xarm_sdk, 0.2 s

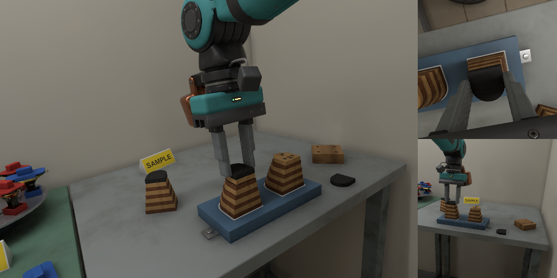R 475 260 103, -9 -4 -99, -43 90 0, 38. Camera 93 328 263, 96 -7 -28, -10 -99 -11
arm.set_servo_cartesian([475.1, 259.7, 102.9, -180.0, -5.9, -154.3])
arm.set_gripper_position(295)

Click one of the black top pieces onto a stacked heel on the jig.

arm.set_servo_cartesian([475.4, 259.5, 100.7, -180.0, -5.9, -154.3])
arm.set_gripper_position(206)
